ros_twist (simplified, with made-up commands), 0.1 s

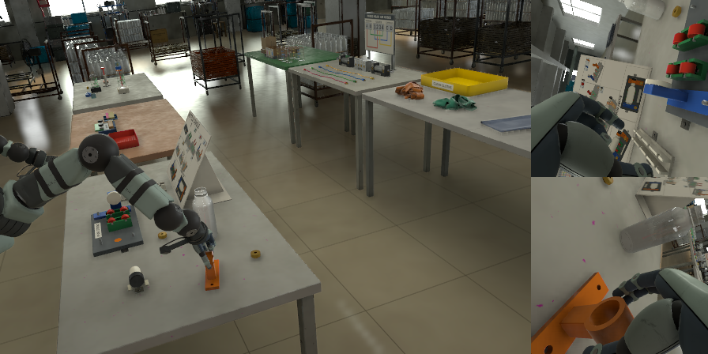R 391 -563 74, 14 -20 -97, 81 59 0, 58, tips 13 4 105, 20 75 106, 6 75 105, -8 34 56. L 524 155 173, 47 -5 -88, -43 86 -27, 30, tips 13 -10 105, 13 -68 105, 5 -36 62, -8 -34 55. Base. Camera -460 -1320 794, 78 49 -40, 50 -86 -10

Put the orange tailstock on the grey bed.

right_twist: {linear: {x: 0.000, y: 0.000, z: 0.000}, angular: {x: 0.00, y: 0.00, z: 0.00}}
right_gripper: {position: 0.044}
right_thumb: {thumb_x: 0.010, thumb_y: 0.076, thumb_z: 0.000}
right_index: {index_x: -0.010, index_y: -0.076, index_z: 0.000}
right_middle: {middle_x: -0.010, middle_y: -0.066, middle_z: 0.000}
right_ring: {ring_x: 0.000, ring_y: 0.000, ring_z: 0.000}
left_twist: {linear: {x: 0.000, y: 0.000, z: 0.000}, angular: {x: 0.00, y: 0.00, z: 0.00}}
left_gripper: {position: 0.030}
left_thumb: {thumb_x: 0.000, thumb_y: 0.000, thumb_z: 0.000}
left_index: {index_x: 0.000, index_y: 0.000, index_z: 0.000}
left_middle: {middle_x: 0.000, middle_y: 0.000, middle_z: 0.000}
left_ring: {ring_x: 0.000, ring_y: 0.000, ring_z: 0.000}
cmd_vel: {linear: {x: 0.000, y: 0.000}, angular: {z: 0.00}}
